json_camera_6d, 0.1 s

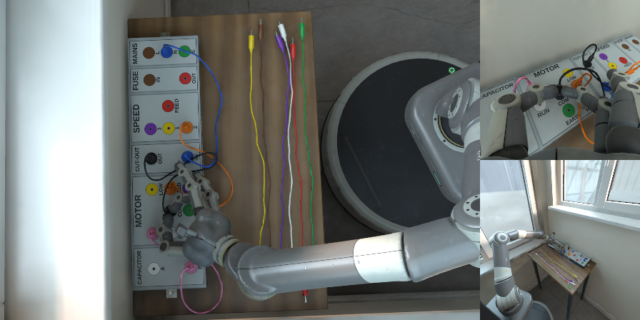R -149 110 1290, -67 -34 65, 49 -87 4, 5, tips 0 -16 159, 30 94 177, 0 12 161, -30 93 176. Base. Camera 1373, -1 -12 -99
{"arm": {"position": [-0.149, 0.110, 1.290], "rotation": [-0.555, -0.347, -0.756, 0.487, -0.872, 0.043], "gripper": 0.005, "thumb": [0.000, -0.016, 0.159], "index": [0.030, 0.094, 0.177], "middle": [0.000, 0.012, 0.161], "ring": [-0.030, 0.093, 0.176]}, "base": [0.000, 0.000, 0.000]}

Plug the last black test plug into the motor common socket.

{"arm": {"position": [-0.149, 0.110, 1.293], "rotation": [-0.556, -0.346, -0.756, 0.485, -0.873, 0.042], "gripper": 0.000, "thumb": [0.000, -0.006, 0.153], "index": [0.030, 0.093, 0.177], "middle": [0.000, -0.004, 0.151], "ring": [-0.030, 0.094, 0.176]}, "base": [0.000, 0.000, 0.000]}
